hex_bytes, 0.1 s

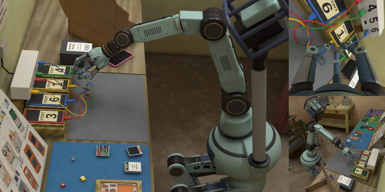R -169 1112 1574, -71 70 -6, -41 -35 84, 19, tips 0 -17 146, 15 9 147, -15 9 147. Base. Camera 1227, 6 61 79, 100 -9 0

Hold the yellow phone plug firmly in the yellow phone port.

7C17EB851800800800DED800800800800800800800800800800800800
